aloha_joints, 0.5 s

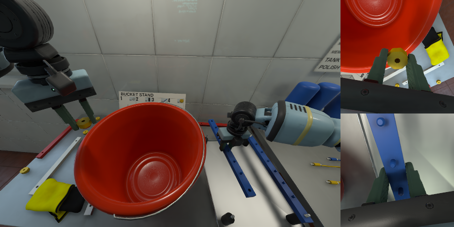R joints 108 50 -97 105 -95 81 49, 484 -260 149, 0 0 -100, 10 -100 0, 28. L joints 137 51 -86 116 115 -104 105, 393 228 407, 0 0 -100, -60 80 0, 31. Torso joints 443. Base. Head 0 40. Camera 177 -1 616, 77 0 -64, 0 -100 0
[2.398, 0.898, -1.496, 2.029, 2.007, -1.813, 1.835, 0.28, 1.894, 0.881, -1.696, 1.829, -1.658, 1.412, 0.863, 0.25, 0.443, 0.000, 0.000, 0.000, 0.001, 0.697]

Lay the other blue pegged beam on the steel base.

[2.392, 0.895, -1.500, 2.015, 2.000, -1.812, 1.824, 0.19, 1.891, 0.871, -1.696, 1.811, -1.654, 1.412, 0.854, 0.16, 0.443, -0.072, 0.008, -0.080, 0.002, 0.697]
